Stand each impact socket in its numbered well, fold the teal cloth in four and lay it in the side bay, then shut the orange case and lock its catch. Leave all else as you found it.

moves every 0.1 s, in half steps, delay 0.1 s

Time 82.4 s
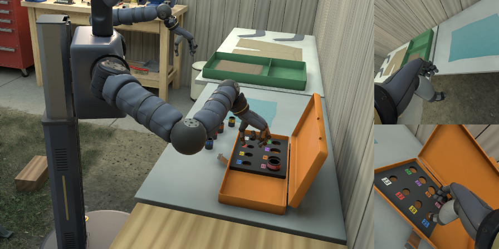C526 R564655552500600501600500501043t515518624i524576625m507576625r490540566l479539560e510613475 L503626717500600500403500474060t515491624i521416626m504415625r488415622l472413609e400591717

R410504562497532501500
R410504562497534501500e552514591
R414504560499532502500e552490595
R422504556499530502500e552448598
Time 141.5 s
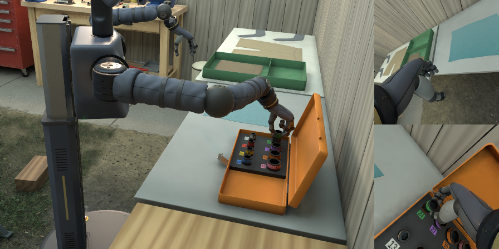C526 R598661583500600501600500510023t514526624i525567626m506561624r490542556l478541550e529602511 L503626717500600500403500474060t515491624i521416626m504415625r488415622l472413609e400591717

hold
R495504497503500499500
R494508494506500499500
R496514495
R497516498
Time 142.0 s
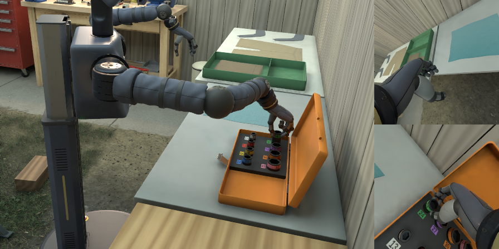C526 R597662583501600503600499510023t514526624i525567626m506561624r490542556l478541550e529603510 L503626717500600500403500474060t515491624i521416626m504415625r488415622l472413609e400591717

R498518499
R497516501
R494514501
hold
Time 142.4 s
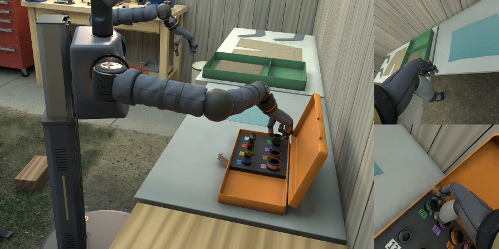C526 R597665582501600503600499510023t514526624i525567626m506561624r490542556l478541550e529605510 L503626717500600500403500475060t515491624i521416626m504415625r488415622l472413609e400591717

hold
hold
Rt502508498i499493498m500498499 L504502486500506500500t500495500i500504500m500505500r500505500l500506500
R497496498t499500500i500499500m500499500 L513506470500514500500
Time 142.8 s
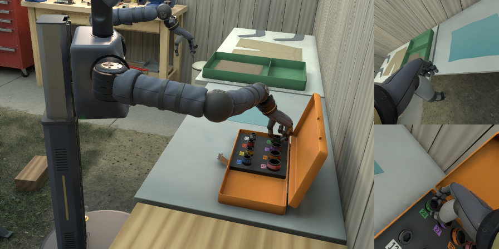C526 R597666582501600503600499510023t514526624i525567626m506561624r490542556l478541550e529605510 L504626717500600500403500475060t515491624i521416626m504415625r488415622l472414609e400591717

R497478498t500498500i500501500m500501500 L520512456500522500500i500505500m500505500r500505500l500505500
R492456497t500499500e501474496 L526514447501528498500t500496500i500505500m500504500r500504500l500502500
R473440497500502500500t500499500i500502500m500503500e499464490 L529514442501530498500t500493499m500502499
R452436492499504502500t500495500i500506500m500508501r500499502l500499501e496466478 L530512441500532500500t500498500m500502500l500501500
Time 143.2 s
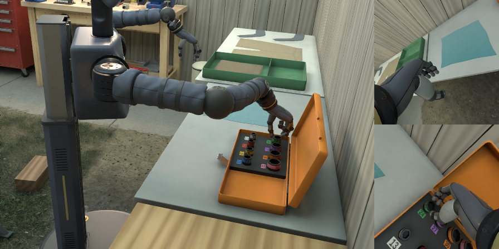C526 R596660582501600503600499510026t514524624i525568626m506562624r490542556l478541550e529602509 L509629707500600500400500493048t515485624i521422626m504422625r488421622l472420609e405594719

R433444489499506502500t501487500i499513499m500517501r500499504l500498505e492468473 L531514439500532500500t500494499i500504499m500503499
R417458488497508501500t501480500i499519499m500523501l500499504 L532516437500532500500t500502501i500500499m500501501
R410462488497508501500t501485500m500519500r500499506l500499503 L530514441500530500500t500501500i500499500
R410460488499508502500m500511500l501499504 L526512447500526500500m500499500
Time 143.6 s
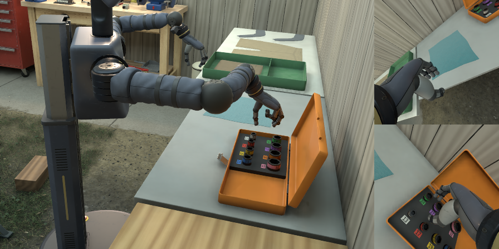C526 R580648580501600502600499505059t514509625i524584625m506582625r490541560l478540554e527595502 L516632693500600500402500518042t515481624i521425625m504424625r488422622l472420609e415598721

R408462486499508502500r500499505 L521510458501520498500
R410462488497508501500r500500502l501500504e492470487 L514506471501516498500
R412464487496508502500r500500502l500500502 L506504484
R418466489498508503500
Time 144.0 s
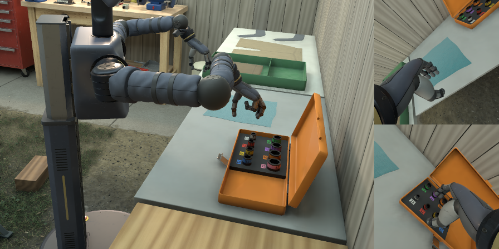C526 R561640578501600501600499498070t515505624i524589625m506589625r490540565l479539559e524590497 L521634686500600500405500532045t515483624i521423625m504423625r488422622l472420609e424602722

R435472490498506503500
R454482493499504502500
R476492496
L498500499
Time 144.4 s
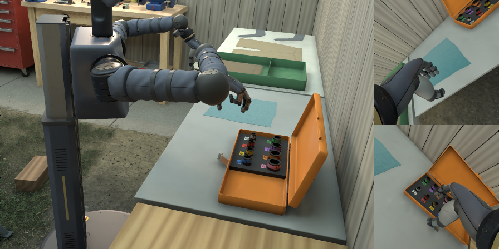C526 R548634576501600500600499494070t515505624i524589625m506589625r490540566l478539559e523586496 L521634685500600500405500532045t515483624i521423625m504423625r488422622l472420609e425602722

R498500499
hold
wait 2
L497500498
L495500497
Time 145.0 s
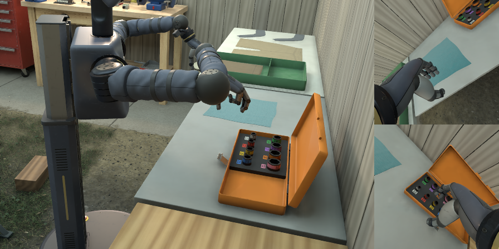C526 R548634576500600500600500494070t515505624i524589625m506589625r490540566l478539559e524586496 L521634685500600500405500531045t515483624i521423625m504423625r488422622l472420609e425602722

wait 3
Rt500499500i499501500
Rt500496501i499505501m500503501r500499505l501500501
Rt500490500i498508501m499509501r499502527l501498514
Rt500486499i498513499m498514500r497527550l499510538
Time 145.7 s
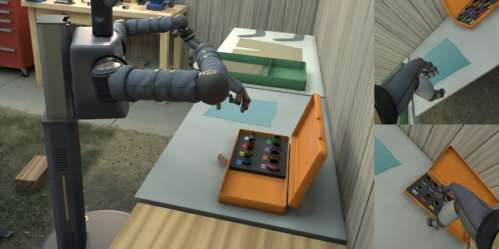C526 R548634576500600500600500494070t515504624i524590625m506589625r490540566l479539559e524586496 L520634685500600500405500531045t515483624i521423625m504423625r488422622l472420609e424602722

Rt501488498i498508499m498514499r496559549l493541547
Ri499507498r498559529l492562530
Rr500542506l494552507
Rt500499500r501516498l499526495
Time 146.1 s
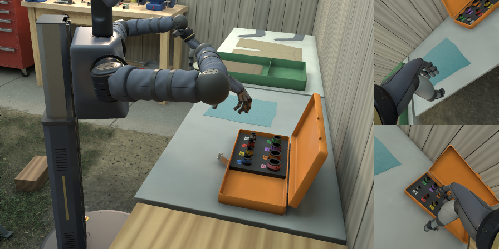C526 R548634576500600500600500494096t515489623i521603625m504605625r487589624l473574610e524586496 L520634685500600500405500531045t515483624i521423625m504423625r488422622l472420609e424602722

Rr500508498l500511495
Rl500506497
Rr500502500 B507500500
B521500500
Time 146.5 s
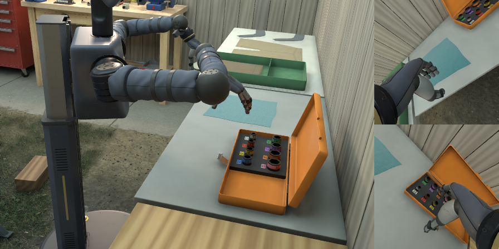C526 R548634576500600500600500494096t515488623i521605624m504606625r487606622l472603603e524586496 L520634685500600500405500531045t515483624i521423625m504423625r488422622l472420609e424602722

B536500506
B543501513
B538501513
B525501509
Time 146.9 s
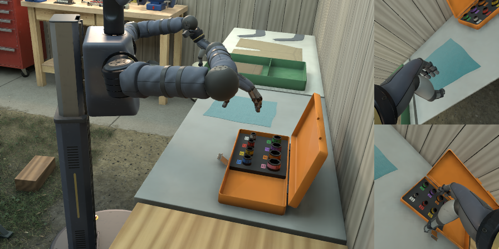C526 R561634579500600499600500493096t515488623i521605624m504606625r487607622l472604602e535587495 L534635689501600500405501533045t515483624i521423625m504423625r488422622l472420609e441603724

B509501510
B500501519
R483490525497500498500 B498501531
L497500505 B499501541
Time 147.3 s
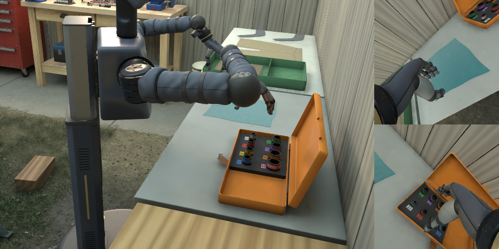C526 R568634582500600500600500497096t515488623i521605624m504606625r487607622l472604602e545586502 L538634691500600501404500529045t515483624i521423625m504423625r488422622l472420609e442603726

B500501541
B500501530
hold
R496498502 L498500503
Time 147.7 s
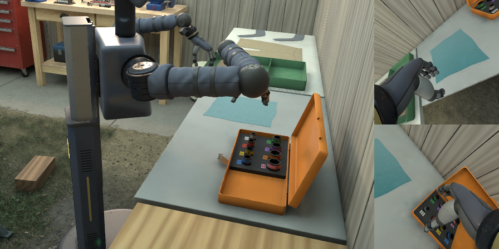C526 R568634596500600500600500507096t515488623i521605624m504606625r487607622l472604602e554586515 L525634701500600500402500519045t515483624i521423625m504423625r488422622l472420609e424603725

hold
hold
L501500498
hold
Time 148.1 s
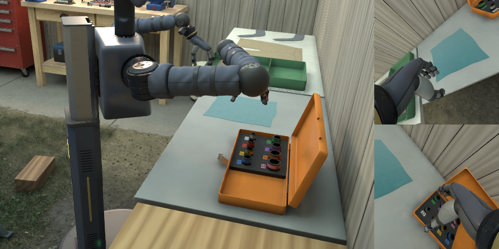C526 R567634597500600500600500508096t515488623i521605624m504606625r487607622l472604602e554586515 L524634702500600500402500518045t515483624i521423625m504423625r488422622l472420609e425603725

hold
hold
hold
R501510517500504500500t500504501i500490501m500495500r500495500l500496502 L522508500500502500500 B500500500
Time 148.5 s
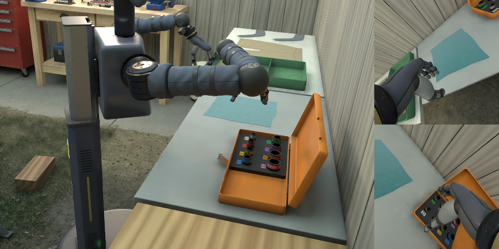C526 R567634598500600500600500508096t515488623i521605624m504606625r487607622l472604602e554586515 L524634702500600500402500518045t515483624i521423625m504423625r488422622l472420609e425603725

R499520540500510500500t500511501i500483501m500488500r500488500l501491505 L545518501
R500530560500514500500t500511501i500484501m500488500l501490505 L571530502500504500500
R501538570500516500500t500513500i500487500m500488500r500489500l500489504 L587538503500506500500
R499542577500518500500t500512500i500487500m500488500r500489500l500490503 L594538500500506500500
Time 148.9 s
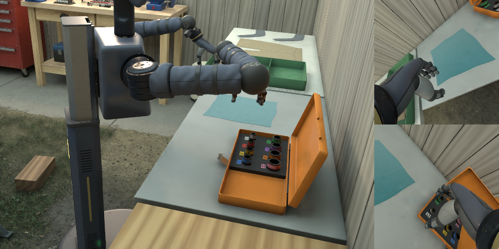C526 R567638605500600500600500502081t515497624i521590625m504596625r487597622l472596607e556588525 L533638702500600500402500520045t515483624i521423625m504423625r488422622l472420609e434607725

R498540578500518500500t500512500i500494500m500488500r500489500l500489501e503518600 L593536497500506500500
R497540580501518498500t500512500i500495500m500488500r500489500l500495500e495518600 L594536500501506498500
R497542580501520498500t500503500m499500500r500491500l500494500e489526599 L595538501501506498500
R498542578500520500500t500507500i500493500m499500500l500497500e484528593 L597538500501506498500
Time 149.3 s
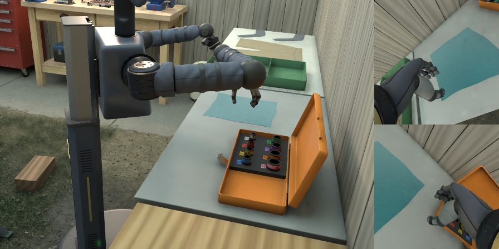C526 R567647623500600500599500488054t515512624i521580625m504582625r487584622l473583609e557592547 L554646702500600500403500524045t515483624i521423625m504423625r488422622l472420609e455615722

R499540574500518500500t500503500i500498500m500497500e478526591 L594538500501504498500
R498540564501516498500t500505500i500498500m500496500e476526578 L591538501501504498500
R499542552501514498500t500501500i500502500 L584536501501506498500
R500544536503508499500t500503500i500499500e482542541 L560542500
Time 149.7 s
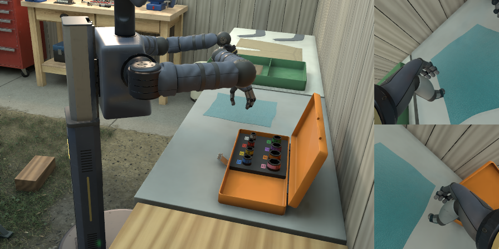C526 R566657639500600499596500474046t515517624i521576625m504579625r487578622l473580609e553599567 L575655702499600500404499528045t515483624i521423625m504423625r488422622l472420609e474619714

R500544522t500499500i500501500m500498500e488548521 L539548500
R499540509e493536510 L519548501
R498534503e496522507 L504542501
R500520500e498514503 L499526502
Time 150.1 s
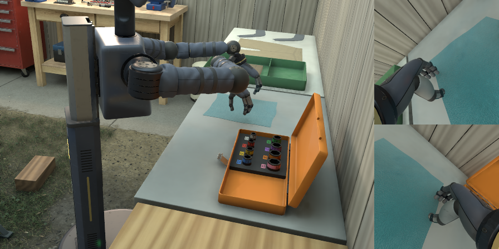C526 R566666645500600500595500470044t515517624i521576625m504577625r487578622l473580609e550607573 L585665702499600500405499530045t515483624i521423625m504423625r488422622l472420609e484622708

hold
hold
hold
hold
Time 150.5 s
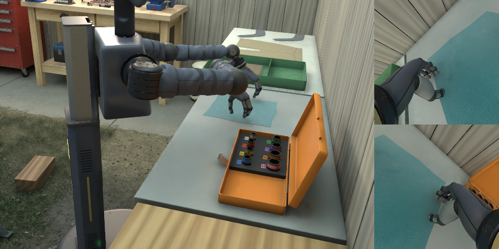C526 R566669645500600500595500470045t515517624i521577625m504577625r487578622l473580609e549609573 L585669702500600500405500530045t515483624i521423625m504423625r488422622l472420609e483623707

hold
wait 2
R500500500 L502498501
hold
hold
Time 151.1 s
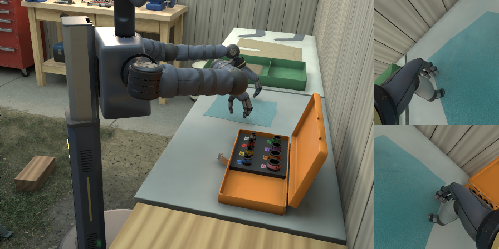C526 R567669645500600500595500470045t515517624i521577625m504577625r487578622l473580609e549609573 L585669703500600500405500530045t515483624i521423625m504423625r488422622l472420609e484623707

R500500500
hold
R500506500500502500500 L501506498
R501516498e497518501 L501518498500502500500
R501522498e496526502 L501526498
R501520498498500499500e496524499 L500522500
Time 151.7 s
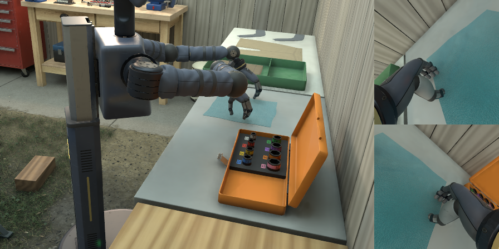C526 R567671645500600500595500469045t515517624i521577625m504577625r487578622l473580609e549611573 L585671702500600500405500531045t515483624i521423625m504423625r488422622l472420609e484624707

R500514500e495518504 L500514500
R500512500 L498510499
R498510499 L498510499
R500510500 L500510500
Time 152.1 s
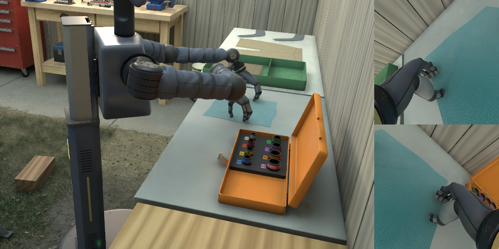C526 R567673645500600500595499469045t515517624i521577625m504577625r487578622l473580609e548614573 L585673702501600500405501531044t515483624i521423625m504423625r488422622l472420609e484625706

Lt500501500m500500501
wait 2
L500512500499500502500
L499514502t500500501
hold
Rt500504500i500496500m500496500r500495500l500496500 Lt500496500i500504500m500504500r500504500l500505500
